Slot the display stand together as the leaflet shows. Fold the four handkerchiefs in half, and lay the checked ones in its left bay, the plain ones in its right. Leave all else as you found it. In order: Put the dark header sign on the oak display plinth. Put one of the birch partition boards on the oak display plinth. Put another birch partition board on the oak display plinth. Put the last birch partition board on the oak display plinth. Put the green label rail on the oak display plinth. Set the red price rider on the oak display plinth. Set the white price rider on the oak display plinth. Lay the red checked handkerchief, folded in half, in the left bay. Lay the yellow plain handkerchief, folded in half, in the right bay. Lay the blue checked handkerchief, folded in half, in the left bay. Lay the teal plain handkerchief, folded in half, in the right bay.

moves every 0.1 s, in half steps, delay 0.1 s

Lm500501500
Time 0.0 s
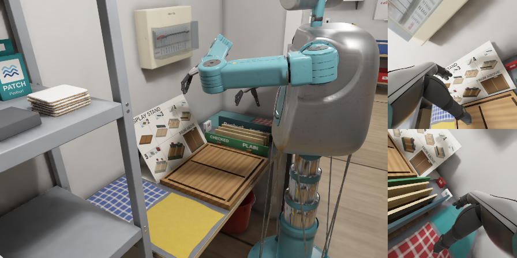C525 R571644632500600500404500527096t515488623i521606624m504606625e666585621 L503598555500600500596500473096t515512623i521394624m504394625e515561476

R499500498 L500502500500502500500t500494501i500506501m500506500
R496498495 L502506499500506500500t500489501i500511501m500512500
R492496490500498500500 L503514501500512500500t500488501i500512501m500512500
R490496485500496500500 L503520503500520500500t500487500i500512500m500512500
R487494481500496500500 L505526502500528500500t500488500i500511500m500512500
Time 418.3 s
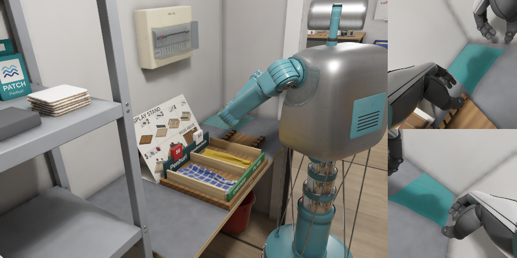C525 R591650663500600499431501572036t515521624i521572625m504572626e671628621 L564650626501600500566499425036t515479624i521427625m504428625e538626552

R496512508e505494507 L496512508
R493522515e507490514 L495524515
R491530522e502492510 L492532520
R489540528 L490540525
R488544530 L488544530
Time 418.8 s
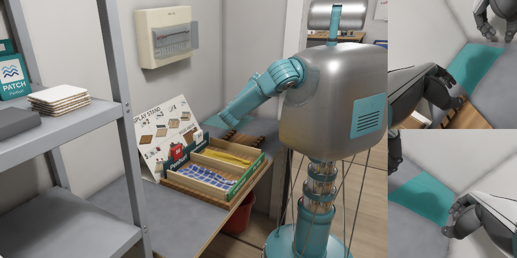C525 R589655667500600499431501572036t515521624i521572625m504572626e671626623 L562655629501600500566499425036t515479624i521427625m504428625e539627552

R488546530 L488548530
R487546533502498499500 L488548532
R486548531 L488548530
R489548528 L489548528501500502500
R492548524 L491548522
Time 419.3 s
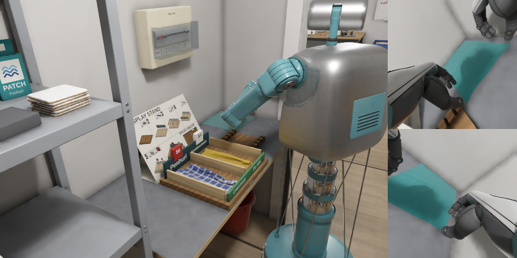C525 R586668675501600499430501571036t515521624i521572625m504572626e665624623 L559668638501600499566499425036t515479624i521427625m504428625e542629554

R492546520 L492546518
R494542513 L496542512
R496536506 L498536507
R499530503 L499530503
R499524503 L498524501
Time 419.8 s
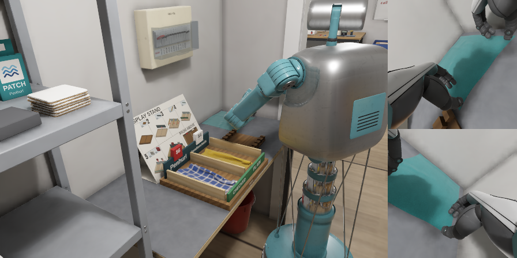C525 R584679679501600499430501571036t515521624i521572625m504572626e661623622 L558679641500600499566499425036t515479624i521427625m504428625e546630555

R501516502 L500516500
R501508502 L501508502
R500504500 L501504502
hold
hold
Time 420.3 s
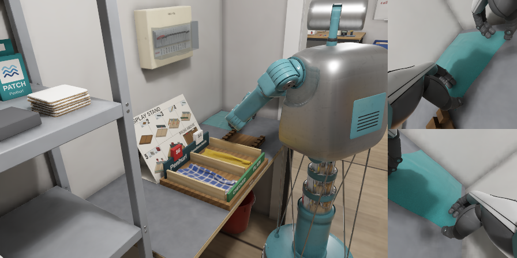C525 R584682679501600500430501572036t515521624i521572625m504572626e660623622 L558683642500600500566500425036t515479624i521427625m504428625e546631555

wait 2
R500504500 L500502500
R500506500 L500504500
R500504500 L500506500
R500504500 L500506500
R500504500 L499508498
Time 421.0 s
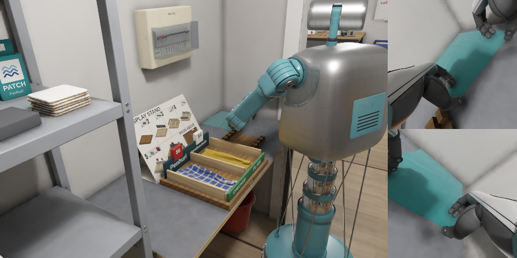C525 R584683679501600500430501572036t515521624i521572625m504572626e659623621 L557683642500600500566500425036t515479624i521428625m504428625e547631554

R500506500
hold
R500506500
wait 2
Rm501501500
Ri501501500
Ri501502500m500502500
hold
Lt500501501
Li500499501
R500506500500500500500
Ri500502501
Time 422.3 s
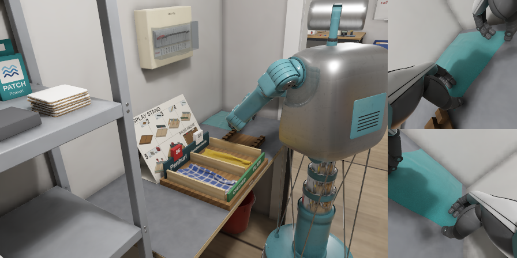C525 R584684679500600500430500572036t515521624i521572625m504573625e659623621 L557683642500600500566500425036t515478625i521428626m504428625e547631554

Rm500501501
R502508499
Lt500501500
Li501498500
Lt500502499
hold
Li500498500
Rt500504500i500495500m500495500 L500506500t500496500i500505500m500504500
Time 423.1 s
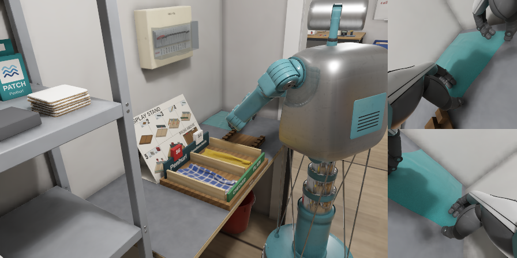C525 R584684679500600501430499571036t515521624i521572626m504573625e659623621 L557683642500600500566500425037t515480624i521428625m504428625e547631554

Ri500494500
R502506499t500504500i500494500m500495500 Lm500504500
Rt500504500i500493499m500495499 Lt500496500i500506499m500504500
Ri500492499m500495500 Lt500496500i500506499m500504500
Rt500503500m500495500 Lt500496500i500506500m500504500
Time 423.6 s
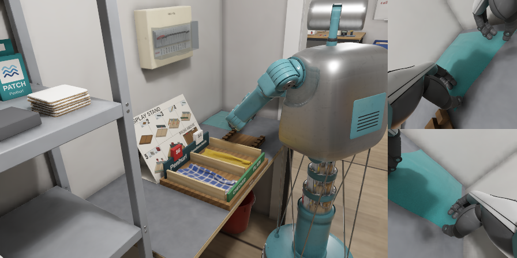C525 R584684680500600501430499572025t515526624i521567626m504566625e659623621 L557683642500600500566500425028t515475624i521432625m504433625e547631554

Rt500504500i500494500m500496500 Lt500496500m500504500
R502508499i500495500m500495500 Lt500496500i500505500m500504500
Rt500504500i500495500m500495500 Lt500496500i500507499m500505500
R501506497t500504500i500494500m500495500 Lt500496500i500507499m500505500
Rt500504500i500493500m500495500 Lt500496500i500506499m500505500
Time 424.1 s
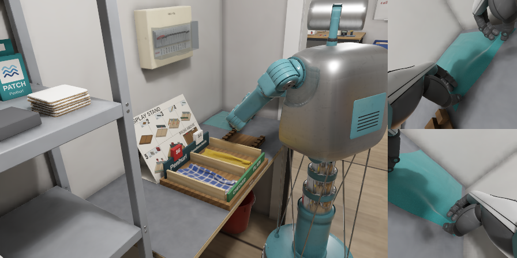C525 R584684680500600501430499572014t516531624i521560626m504559625e659623621 L557683642500600500566500425016t515469624i522437626m504440625e547631554

Rt500504500i500499499m500495500 Lt500496500i500505500m500505500
Rt499504500m500495500 Lt500495500i500505500m500505500
Rt499504500m500495500 Lt500495500i500504500m500505500
Rt500505500m500495500 Lt500494500i499506500m500505500
R503506501500500500500t500505500m500494500 Lt500494500i499506500m500505500
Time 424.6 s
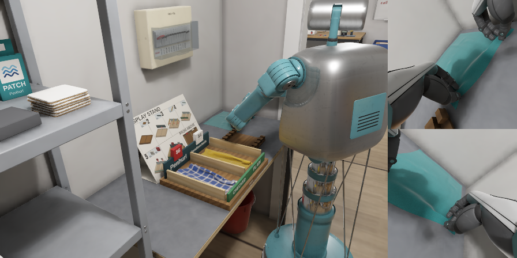C525 R584684679500600500430500572005t515535625i521558625m504552626e659623621 L558683642500600500566500425005t515465625i522444626m504447625e547631554

Rt500506500 Lt500493500i500506500m500505500
Rt500503499m500499499 Lt500492499i500507498m500504500
Rt500508497i499496499m500497498 L497506499t500492499i500504499m500501500
Rt500510497i499494499m500496498 Lt501490497i499504498m500502498
R501506502 Lt501487496i499506498m500504498
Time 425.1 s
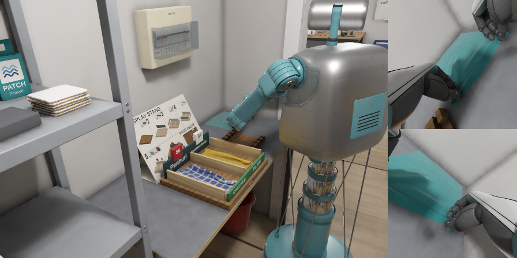C525 R584684679500600500430500572000t516538625i521557625m504548625e660623621 L558683642500600500566500425000t515463626i521450625m504451626e547631554

hold
hold
hold
L497506499
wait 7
L497508499
hold
L497506499
hold
hold
hold
R501504502 L497504499
R501502502 L497502499
R500500500 L497500499
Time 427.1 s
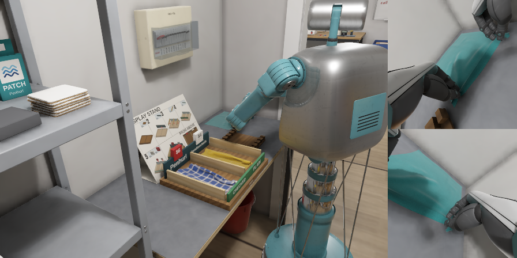C525 R584683679500600500430500572000t516539625i521555625m503548626e659623621 L558683642500600500566500425000t515463626i521450625m503453626e547631554

R502496499 L497496499
R503492501 L498494501
R501492502 L500490500
R501490502 L500488500
R500486500 L500488500
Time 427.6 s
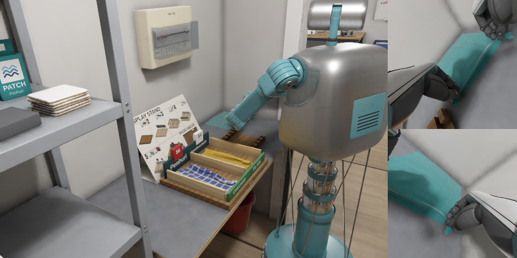C525 R584682679500600500430500572000t516540625i521555625m503548626e660623621 L557681642500600500566500425000t514463626i521450625m503453626e546631555

R500484500 L500486500
R500484500 L500484500
R500484500 L500484500
R500484500 L499484498
R500490500 L499490498
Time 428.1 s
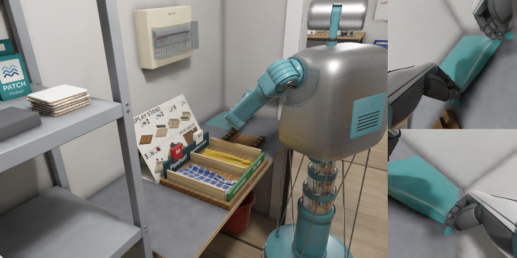C525 R584677679500600500430500572000t516540625i521555625m503548626e662623622 L557677642500600500566500425000t514463626i521450625m503453626e545630555

hold
L500500500
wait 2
R500496500 L500496500
R498490501 L498492501
R496482501 L496484501
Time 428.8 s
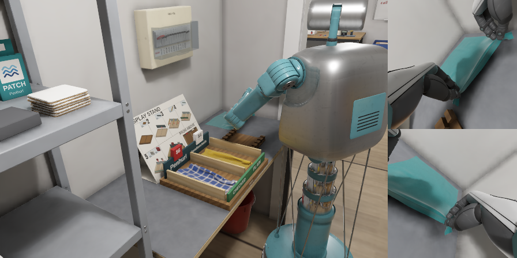C525 R584676679500600500430500572000t516540625i521555625m503548626e662623622 L557675642500600500566500425000t514463626i521450625m503453626e545630555

R494476502 L494476500
R493466503 L490466502
R490456502 L490456502
R488450502 L488450502
R488446502 L488448502
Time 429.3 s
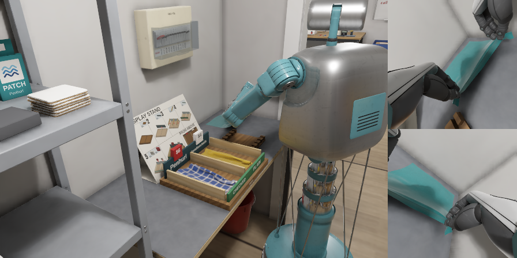C525 R582666680500600500430500572000t516540625i521555625m503548626e660620624 L555665642500600500566500425000t514463626i521450625m503453626e542627556

R486444503 L488446502e483478511
R486444503 L486446503e483476511
R485444501 L484444504e485476512
R486446503 L486446503500498500500e487478511
R486446503 L486446503
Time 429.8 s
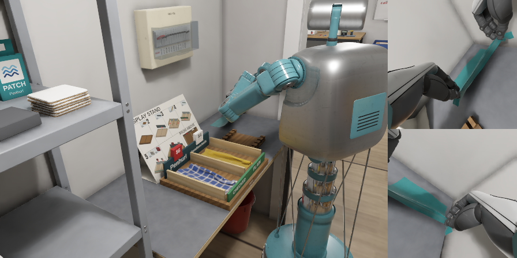C525 R578651680500600500430500572000t516540625i521555625m503548626e657614627 L551651643500600500566500425000t514463626i521450625m503453626e538621559

R485446501500498500500 L485444501
R487444499 L487444499
R489444498 L490446497
R492444495 L493446494
R495444491 L496444489500498500500
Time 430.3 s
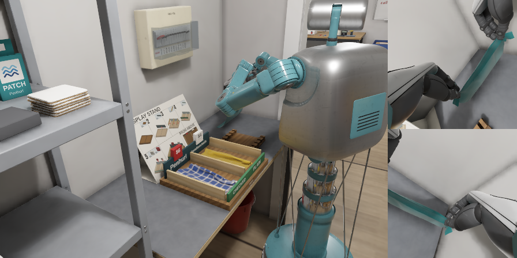C525 R575636680500600500430500571000t516540625i521555625m503548626e653607629 L548636642500600500567500425000t514463626i521450625m503453626e536615562

R495446487500498500500 L497444486
R494444485 L496446484
R496446482498498501500e501472515 L497448480498498501500
R497448480498498501500e505468519 L500448477
R502452476499498498500e505476513 L505450474500498500500e485474506
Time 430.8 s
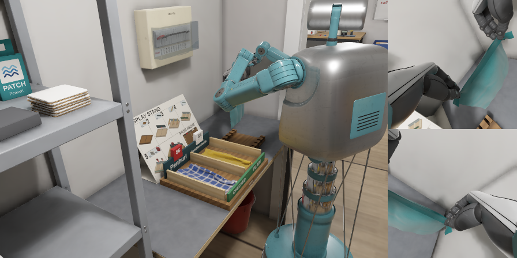C525 R573621676499600500428500570000t516540625i521555625m503548626e653600632 L548621637500600500568500427000t514463626i521450625m503453626e534610565

R507454472499496498500 L510452471500498500500e466450500
R512458468500496500500 L515458467500498500500e450426493
R517462466 L518462463499496498500e452418490
R520468467500498500500e516496509 L521468464e464426490
R519474470e523490515 L522474466497498499500e473436491
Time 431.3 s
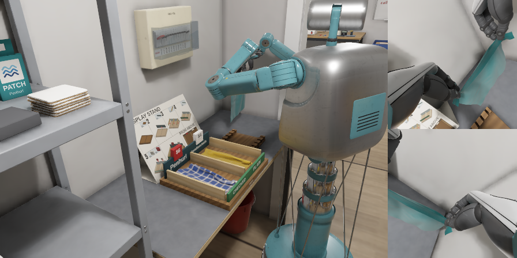C525 R577610667500600500427499568000t516540625i521555625m503548626e655599634 L552610628500600500570500428000t514463626i521450625m503453626e523593563

R516480473e520488514 L519480471e483450494
R513486478497498499500e515492512 L515484477500498500500e488464496
R508490486e512492508 L509490484e492476496
R505496492e511492507 L505496490e495486498
R503498497500500500500 L503498497
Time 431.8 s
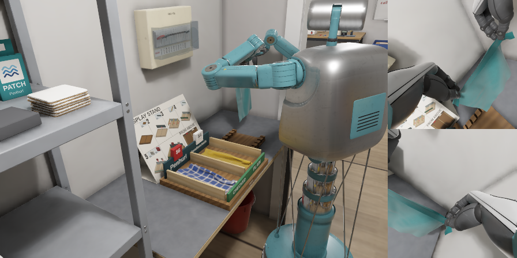C525 R580607662500600500426500567000t516540625i521555625m503548626e659596637 L555607623500600500571500429000t514463626i521450625m503453626e520584562

hold
R500500500
hold
hold
hold
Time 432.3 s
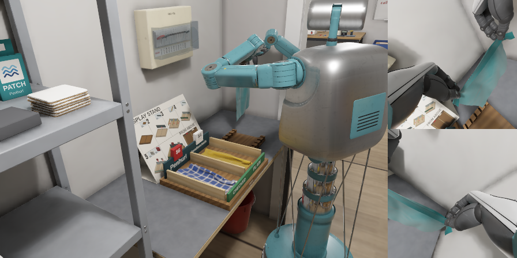C525 R580607662500600500426500567000t516540625i521555625m503548626e660596637 L556607623500600500571500429000t514463626i521450625m503453626e520584562

hold
hold
hold
hold
hold
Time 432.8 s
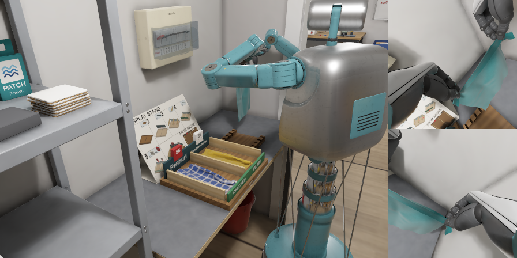C525 R580607662500600500426500567000t516540625i521555625m503548626e660596637 L556607623500600500571500429000t514463626i521450625m503453626e520584562

hold
hold
hold
hold
hold
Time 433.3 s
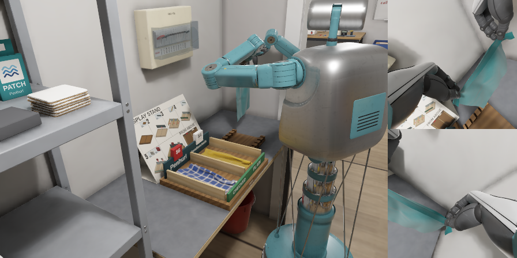C525 R580607662500600500426500567000t516540625i521555625m503548626e660596637 L556607623500600500571500429000t514463626i521450625m503453626e520584562

hold
hold
hold
hold
hold
hold
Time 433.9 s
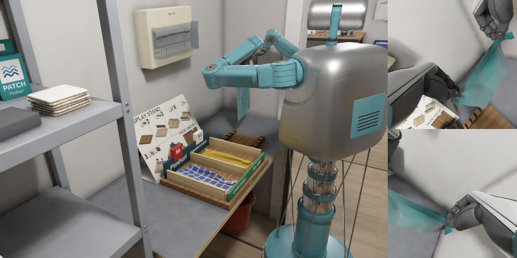C525 R580607662500600500426500567000t516540625i521555625m503548626e660596637 L556607623500600500571500429000t514463626i521450625m503453626e520584562

hold
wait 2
B499500504
B496500515
B491501531
L499498496 B487501546
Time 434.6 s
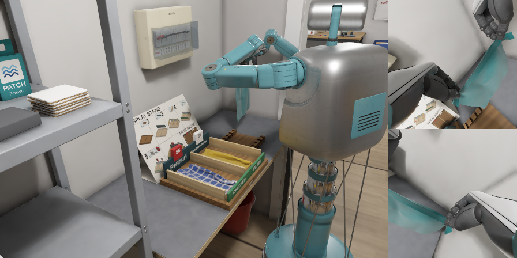C525 R576607659500600500424500565000t516540625i521555625m503548626e655596636 L553607619500600500573500432000t514463626i521450625m503453626e519584554

B484501558
B482500563
B482500563
B484501558
B487501549
